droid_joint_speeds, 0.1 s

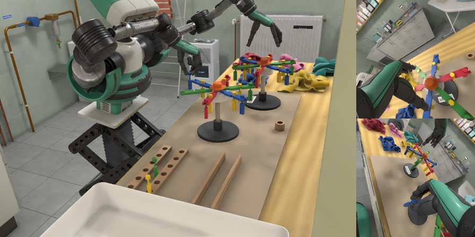R joints 145 39 -97 133 100 -62 59, 337 22 214, -2 0 -100, 77 63 -1, 7, tips 15 36 124, 24 57 126, 6 58 125, -10 41 61, -22 40 55. L joints 117 59 -76 100 75 -92 48, 562 274 267, 0 -1 -100, -98 -18 0, 96, tips 15 12 123, 21 -106 124, 4 -106 125, -13 -107 122, -28 -104 102. Torso joints 194. Base. Camera 851 -1135 640, -40 80 -44, 91 42 -7

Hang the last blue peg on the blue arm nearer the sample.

[0.01, 0.01, -0.05, 0.04, -0.03, 0.04, 0.03, 1.00, 0.000, 0.000, 0.000, 0.000, 0.000, 0.000, 0.000, 0.000, 0.000, 0.000, 0.000, 0.000, 0.000, 0.000, 0.000, -0.01, 0.00, 0.00, 0.02, 0.00, 0.00, 0.01, 0.00, 0.000, 0.000, 0.000, 0.000, 0.000, 0.000, 0.000, 0.000, 0.000, 0.000, 0.000, 0.000, 0.000, 0.000, 0.000, 0.004, 0.000, 0.000, 0.00]
